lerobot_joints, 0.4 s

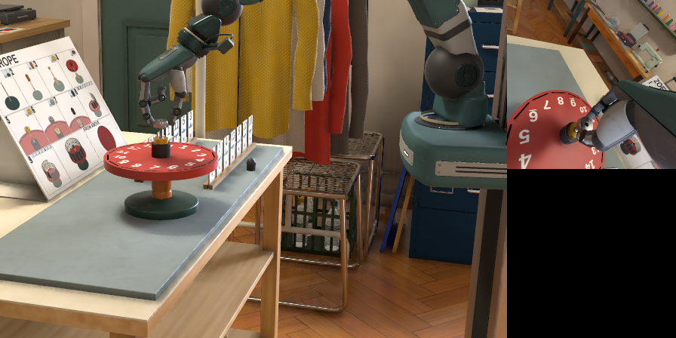R joints -17 22 103 18 0, 618 183 185, 1 1 -100, 96 28 1, 11, tips 15 29 124, 15 65 126, 7 45 63. Torso joints 600. Camera 363 1689 541, 5 -96 -28, -100 -6 2
{"j1.pos": -16.6, "j2.pos": 21.6, "j3.pos": 103.4, "j4.pos": 17.5, "j5.pos": 0.4, "grip.pos": 12, "thumb_x.pos": 15.4, "thumb_y.pos": 28.8, "thumb_z.pos": 124.1, "index_x.pos": 15.3, "index_y.pos": 65.0, "index_z.pos": 125.5, "middle_x.pos": 6.8, "middle_y.pos": 45.3, "middle_z.pos": 63.1, "t1.pos": 600.1}

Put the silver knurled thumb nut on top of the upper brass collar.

{"j1.pos": -16.7, "j2.pos": 22.6, "j3.pos": 104.2, "j4.pos": 15.7, "j5.pos": 0.5, "grip.pos": 0, "thumb_x.pos": 15.7, "thumb_y.pos": 35.7, "thumb_z.pos": 122.4, "index_x.pos": 16.4, "index_y.pos": 56.2, "index_z.pos": 123.3, "middle_x.pos": 6.8, "middle_y.pos": 44.8, "middle_z.pos": 63.3, "t1.pos": 600.1}
